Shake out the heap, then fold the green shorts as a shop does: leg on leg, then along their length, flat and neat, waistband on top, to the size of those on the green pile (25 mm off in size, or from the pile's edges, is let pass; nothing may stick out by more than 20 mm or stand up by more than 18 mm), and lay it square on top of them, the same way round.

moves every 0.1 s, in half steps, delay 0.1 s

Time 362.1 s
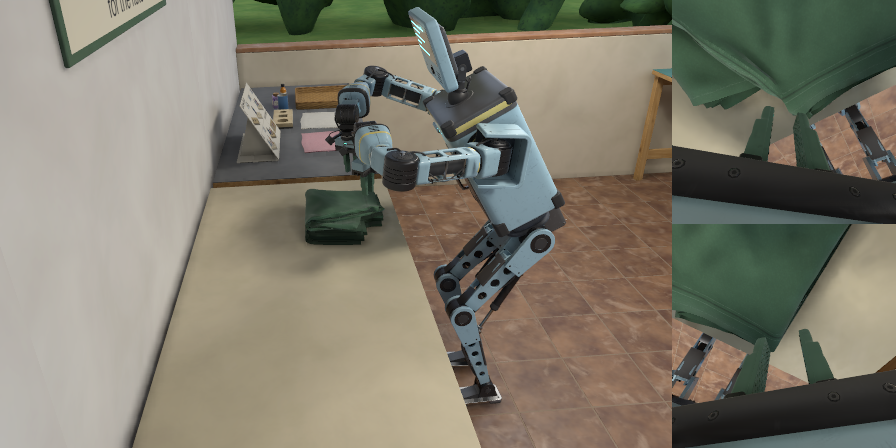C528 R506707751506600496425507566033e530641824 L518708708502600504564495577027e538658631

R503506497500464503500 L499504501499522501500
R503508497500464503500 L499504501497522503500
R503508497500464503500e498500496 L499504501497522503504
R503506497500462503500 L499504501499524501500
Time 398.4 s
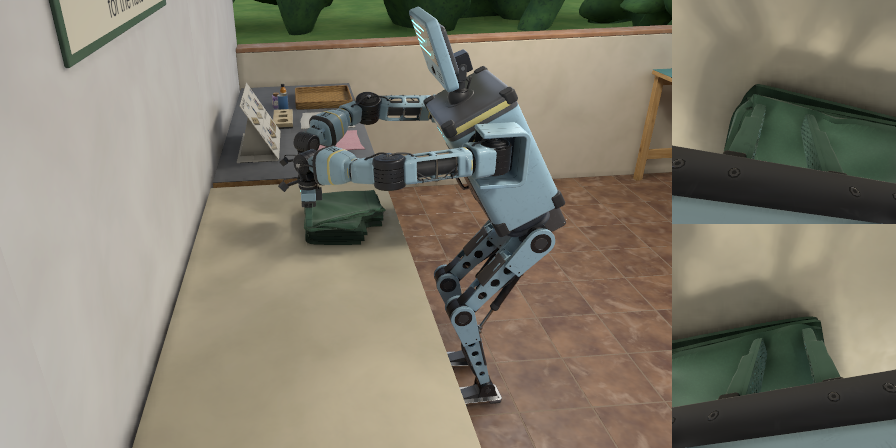C528 R464727740496600499494501600040e522659791 L467727693497600500494500600040e531666648

hold
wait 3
L500510497497500500503
hold
L499510499500500500497
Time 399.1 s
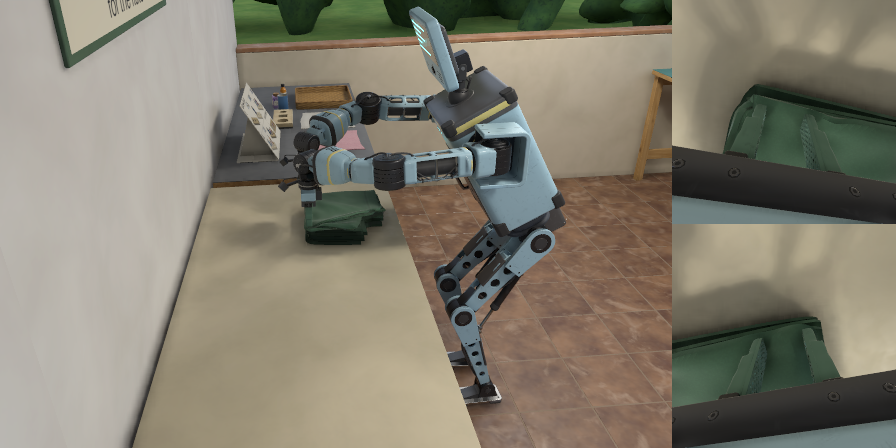C528 R464727740496600499494501600040e522659791 L467727693497600500494500600040e531666649

hold
hold
hold
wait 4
R500490503e501488501 L500490497
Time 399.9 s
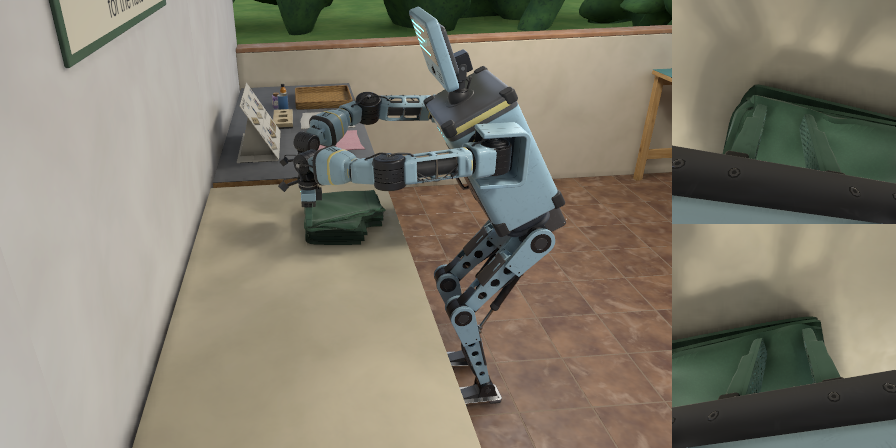C528 R464727740496600499494501600040e522659791 L467727693496600501495499600038e531666648

R502468504e502474504 L500468497
R505448510e502466513 L502452504497500500503
R509438517500498500505e507460528 L503448514
R514454526493486502500e506466555 L502466524500500500500
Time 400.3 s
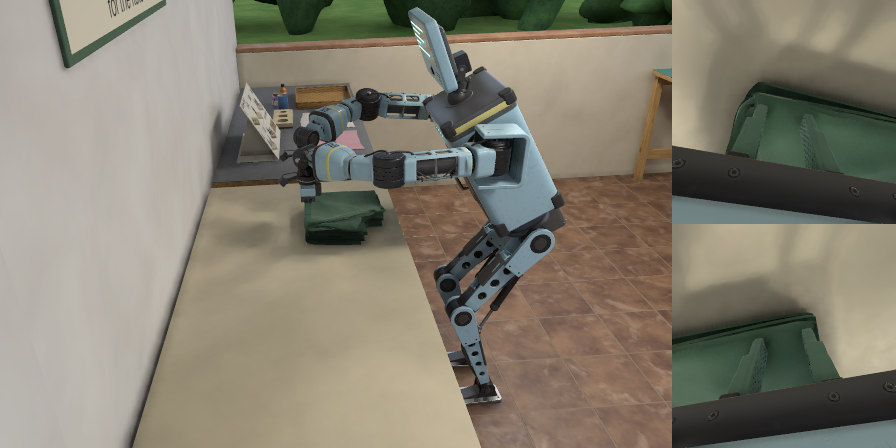C528 R464721741497600500494500600040e522654793 L467721693497600500494500600039e531663648

R519476532486474500505 L498490531
R519484535483470501500 L497500535
R517480535482468502506 L497496535
R519484535482468502500 L500498533
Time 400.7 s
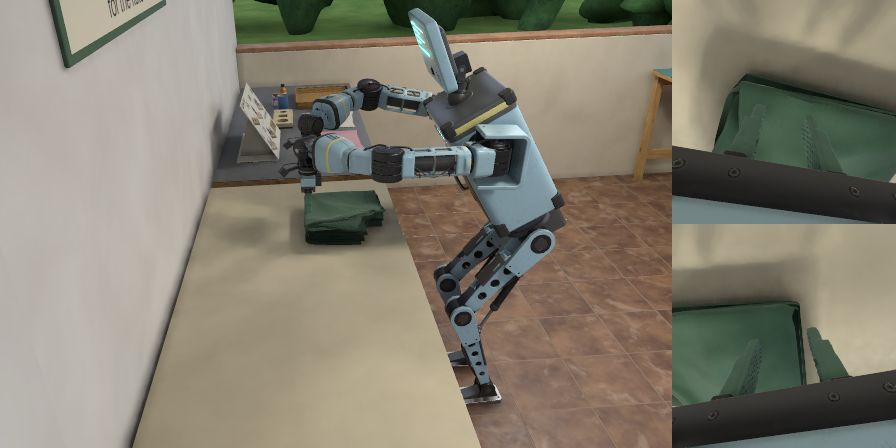C528 R468713747496599491478508597050e524649807 L467716700497600500494500600040e530661653

R522484535483468503505 L498500534
R519484535483468503500 L497500535
R519482535483468501505 L498498534
R519484535483468501500e521506553 L498498534
